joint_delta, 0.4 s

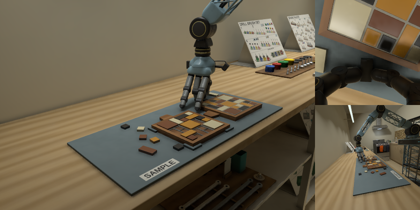R joints 31 53 21 89 -24 43 -92, 770 -219 17, 0 1 -100, -3 100 1, 14, tips 0 -22 158, 30 121 160, 0 16 160, -30 120 161. Torso joints 556. Camera 378 738 376, 50 -79 -35, -85 -52 -3

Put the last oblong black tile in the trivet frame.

R487458505525516514533486t500501499i500496503m500498499r500497502
